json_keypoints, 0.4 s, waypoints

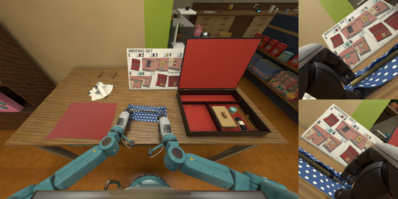R 426 -58 848, 59 13 -80, 81 -6 59, 20, tips 15 29 125, 21 64 125, 4 64 126. L 479 115 826, 63 -18 -76, -76 5 -64, 20, tips 15 -29 124, 21 -64 126, 4 -65 125. Base. Head 0 49. Camera 146 0 1362, 66 0 -75, 0 -100 0
{"right": {"points": [355.0, -74.1, 943.2, 410.0, -57.0, 836.0, 442.0, -59.3, 859.4], "thumb": [15.4, 29.3, 124.7], "index": [21.1, 64.0, 125.4], "middle": [3.9, 64.0, 125.7]}, "left": {"points": [403.7, 137.2, 916.5, 463.4, 116.4, 812.6, 494.3, 114.2, 838.5], "thumb": [14.8, -29.0, 124.5], "index": [20.8, -64.3, 125.5], "middle": [3.9, -64.6, 125.3]}, "base": [0.0, 0.0, 0.000], "head": [0.001, 0.849]}

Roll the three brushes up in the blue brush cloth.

{"right": {"thumb": [15.2, 28.9, 124.7], "index": [21.1, 63.8, 125.6], "middle": [4.0, 63.9, 125.7]}, "left": {"points": [407.5, 137.2, 917.5, 469.5, 116.2, 815.5, 495.6, 114.4, 837.5], "thumb": [14.8, -34.0, 124.5], "index": [20.8, -59.3, 125.5], "middle": [3.9, -59.5, 125.3]}, "base": [0.0, 0.1, 0.000]}
